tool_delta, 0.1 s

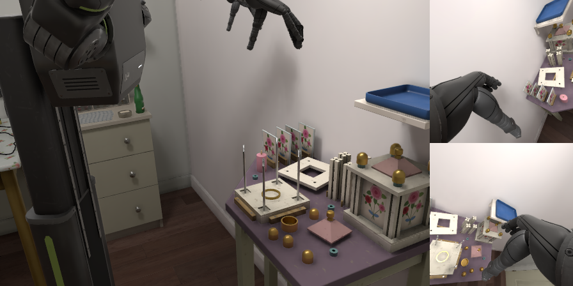R 120 113 826, 0 100 0, 100 0 -5, 81, tips 13 -10 103, 18 89 104, 3 90 105, -11 90 102, -24 88 86. L 88 113 1259, 0 100 0, -100 0 5, 81, tips 13 10 103, 18 -89 104, 3 -90 105, -11 -90 102, -24 -88 86. Base. Camera 555, -2 37 93, 100 6 0

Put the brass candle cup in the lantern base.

R498499499500500500500 L502501499500500500500 B517529495
